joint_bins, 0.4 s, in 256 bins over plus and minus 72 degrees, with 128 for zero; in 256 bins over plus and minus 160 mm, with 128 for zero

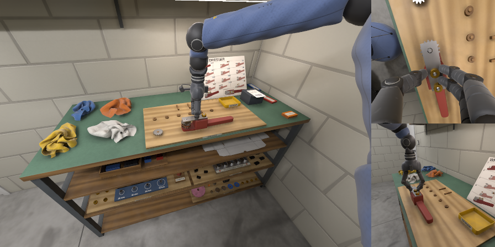R joints 125 29 -119 105 -72 25 169, 754 -144 104, 1 -1 -100, 99 -12 1, 25, tips 0 -24 177, 15 23 178, -15 23 178. Torso joints 521. Camera 143 -15 511, 79 -9 -60, -12 -99 0

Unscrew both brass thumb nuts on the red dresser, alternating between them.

128 128 128 128 128 128 128 27 128 132 128 128 124 128 128 124 128 128
